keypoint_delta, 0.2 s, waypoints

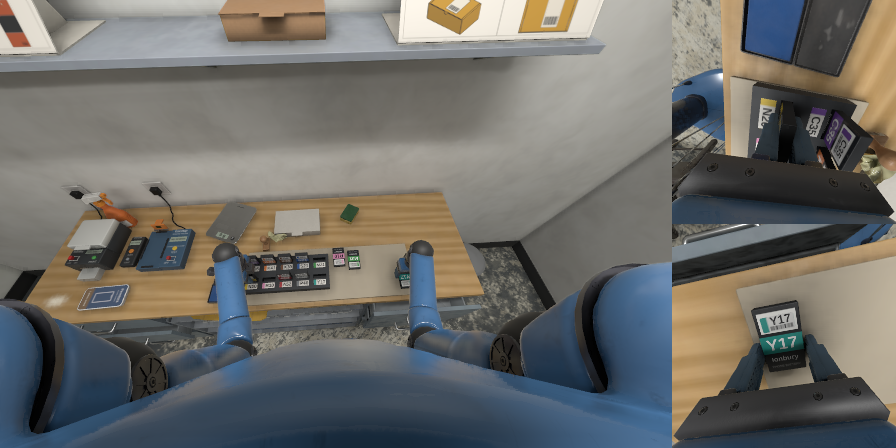R 293 921 336, 0 100 0, -100 0 -7, 58. L -348 875 302, 1 100 0, -7 0 100, 18. Base. Camera 947, 0 84 54, 100 0 0

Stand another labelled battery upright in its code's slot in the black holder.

R500500500495500499504500500 L500500500499499511501499489 B500500500
